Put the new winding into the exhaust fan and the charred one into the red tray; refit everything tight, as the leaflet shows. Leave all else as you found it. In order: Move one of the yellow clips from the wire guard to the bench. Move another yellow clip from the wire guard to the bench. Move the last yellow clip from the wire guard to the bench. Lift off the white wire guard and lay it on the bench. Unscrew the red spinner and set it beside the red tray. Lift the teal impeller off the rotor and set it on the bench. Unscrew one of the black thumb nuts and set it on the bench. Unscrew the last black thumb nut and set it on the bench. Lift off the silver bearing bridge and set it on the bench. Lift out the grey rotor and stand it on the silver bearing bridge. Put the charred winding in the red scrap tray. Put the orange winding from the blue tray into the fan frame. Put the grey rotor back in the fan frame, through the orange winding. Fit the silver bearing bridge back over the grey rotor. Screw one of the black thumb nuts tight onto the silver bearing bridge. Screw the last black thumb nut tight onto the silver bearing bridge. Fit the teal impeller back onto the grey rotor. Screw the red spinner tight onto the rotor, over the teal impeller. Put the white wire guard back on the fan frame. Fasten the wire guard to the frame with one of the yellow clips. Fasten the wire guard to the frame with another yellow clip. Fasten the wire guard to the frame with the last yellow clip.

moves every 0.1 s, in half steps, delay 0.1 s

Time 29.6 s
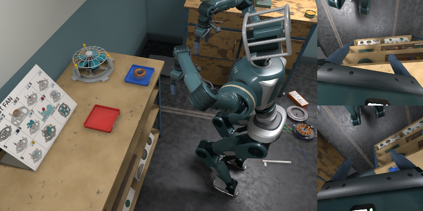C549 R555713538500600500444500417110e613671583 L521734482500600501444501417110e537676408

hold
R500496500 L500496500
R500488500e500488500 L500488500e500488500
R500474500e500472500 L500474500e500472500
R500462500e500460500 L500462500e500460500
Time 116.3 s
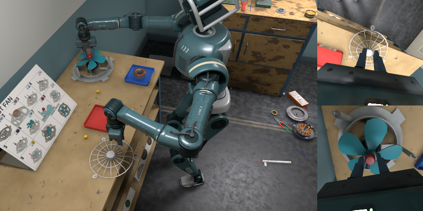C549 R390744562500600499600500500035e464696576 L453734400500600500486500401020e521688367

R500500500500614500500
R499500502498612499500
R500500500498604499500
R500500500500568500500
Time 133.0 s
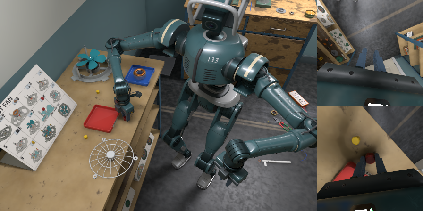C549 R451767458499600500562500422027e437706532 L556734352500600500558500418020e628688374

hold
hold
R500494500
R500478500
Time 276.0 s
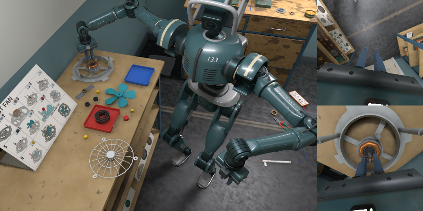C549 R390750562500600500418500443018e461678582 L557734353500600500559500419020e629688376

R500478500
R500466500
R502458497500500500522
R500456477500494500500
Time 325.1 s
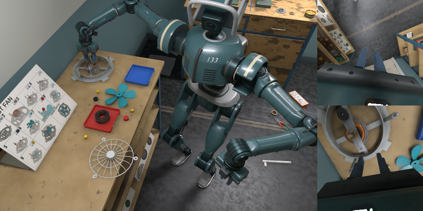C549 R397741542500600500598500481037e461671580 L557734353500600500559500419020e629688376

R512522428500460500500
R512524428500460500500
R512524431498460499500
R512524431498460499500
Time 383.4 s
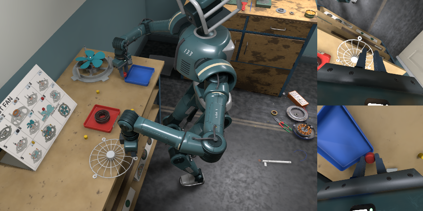C549 R444757536500600500436500423026e479718598 L465734388500600500497500400020e539688362

B502498458
B501498469
B501499481
B501499492
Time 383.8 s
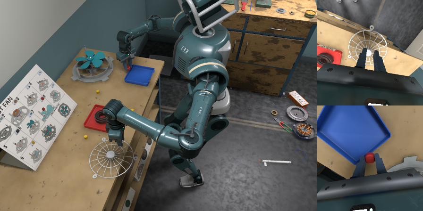C549 R448757549500600500427500431026e491718608 L452734400500600500486500401020e521688366

hold
hold
hold
hold
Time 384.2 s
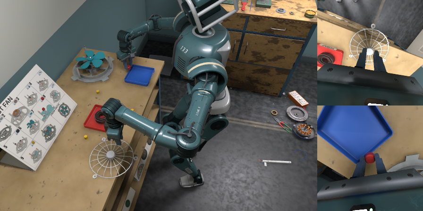C549 R448757550500600500427500432026e492718609 L452734400500600500485500401020e519688367

R496496500500498500500
R474474506500490500500e482472499
R450448510500480500500e467446497
R432432514500474500500e460436493
R429430514500472500500e462436490
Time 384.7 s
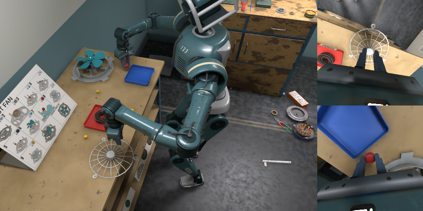C549 R443752551500600500432500427026e489712609 L452734400500600500485500401020e519688367

R429434514499472502500e464450482
R432444514499472502500e466454478
R429464514500474500500e468460475
R424482516502474501500e469466470
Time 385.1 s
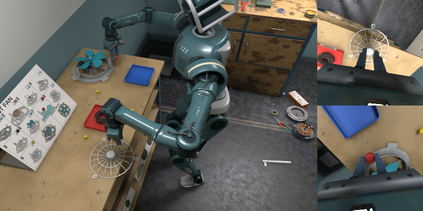C549 R429738554500600499448500414026e481701605 L452734400500600500485500401020e519689367

R419496516501472503500e468482463
R417502516501472503500
R411504518500474500500
R404504518500474500500
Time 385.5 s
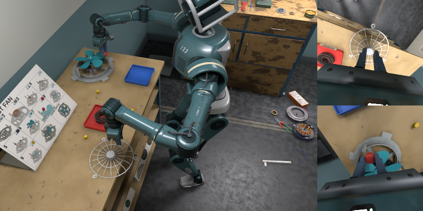C549 R413736557500600500466500406026e474696597 L451734400500600500485500401020e519688367

R408504518501476503500
R418504517502476504500
R442504512501482503500
R471502506
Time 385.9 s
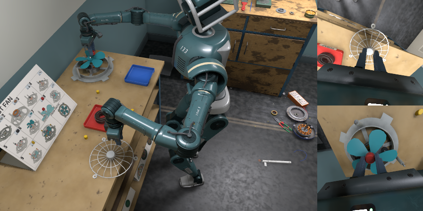C549 R394736561501600499483499401026e466691582 L451734400500600500485500401020e519688367

hold
R500502500
hold
hold
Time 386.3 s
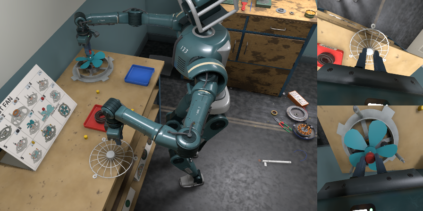C549 R391736562500600500487499401026e464690577 L452734401500600500485500401020e519688367

hold
R499502497
hold
hold
hold
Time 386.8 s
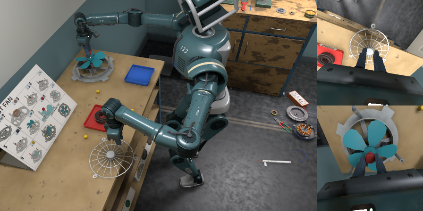C549 R390737561500600499487499401026e464690576 L451734400500600500485500401020e519688367

R500516500
R499530502502500501500
R499528502
R498514499
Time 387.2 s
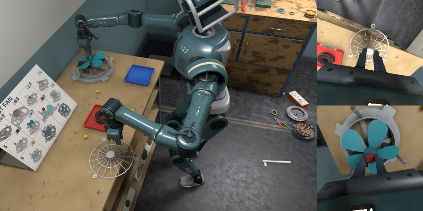C549 R390741561500600500487500401026e464692577 L451734400500600500485500401020e519688367

R500510500
R500510500
R500510500
hold
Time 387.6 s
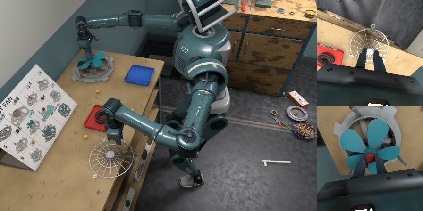C549 R390742561499600500487500401026e464693577 L452734400500600500485500401020e519688367

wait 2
R499508502
R499506502
hold
R499506502
R497506501
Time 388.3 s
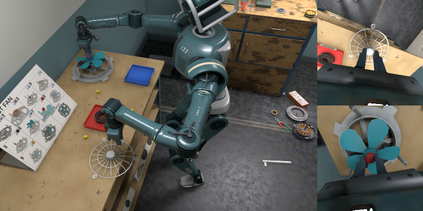C549 R390742561499600500487500401026e464693576 L452734400500600500485500401020e519688367

R498504499
R500498496
R502498497
R503500499
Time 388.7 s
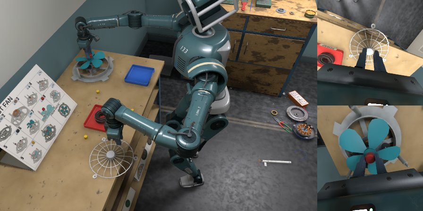C549 R390742561500600500487500401026e464693576 L451734400500600500485500401020e519688367

R503500499
R502500501
R501500503
hold
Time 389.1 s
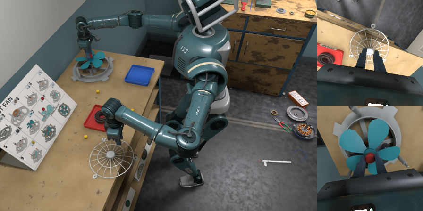C549 R390742561499600500487500401026e464693577 L451734400500600500485500401020e519688367

R498500503
hold
R497498498
hold
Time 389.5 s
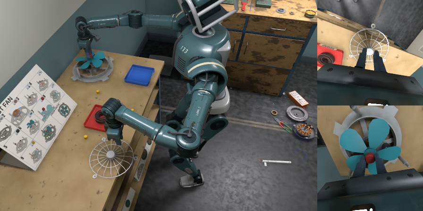C549 R390742562500600500487500401026e464693577 L451734400500600500485500401020e519688367

R501500498
R503502499
R502504501
hold
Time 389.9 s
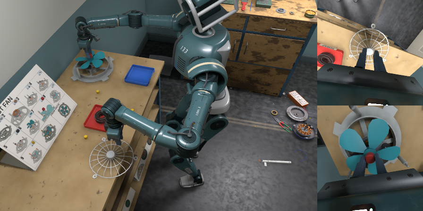C549 R390742561499600500487500401026e464693577 L451734400500600500485500401020e519688367

hold
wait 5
R500504500
R498510499500508500500
R500510500500544500500
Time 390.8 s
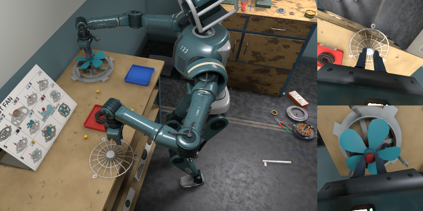C549 R390743561499600500487500401026e464693577 L451734400500600500485500401020e519688367

R498508499500584500500
R498508499500606500500
R498508499500612500500
R500508500499612502500
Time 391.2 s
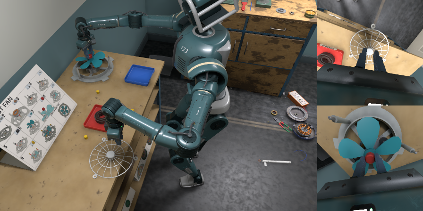C549 R390743561500600501441500419026e464693576 L452734400500600500485500401020e519688367

R500508500499612502500
R498508499499612502500
R498508499500612500500
R498508499499612502500
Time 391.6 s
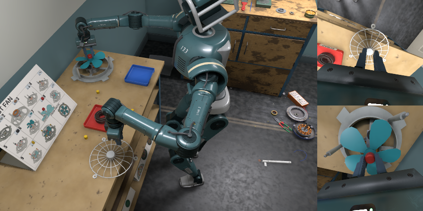C549 R390743561500600500401500485026e464694576 L452734400500600500485500401020e519688367

R498508499499612502500
R498508499499614502500
R498508499500614500500
R498508499500612500500
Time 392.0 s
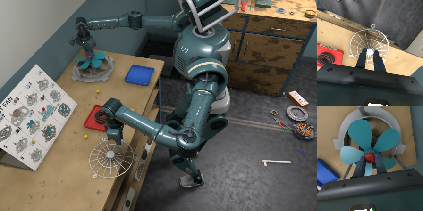C549 R390743561500600500421500561026e464694576 L452734400500600500485500401020e519688367

R498508499502612501500e504514498
R498508499502612501500
R498508499499612502500
R498508499499612502500
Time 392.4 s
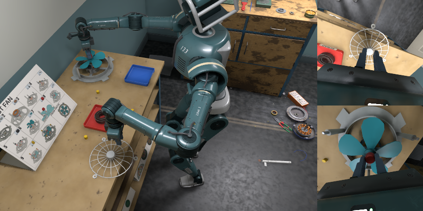C549 R390743561500600501488499599026e464696575 L452734400500600500485500401020e519688367

R500508500500612500500
R500508500500612500500
R500508500500612500500
R500508500500614500500
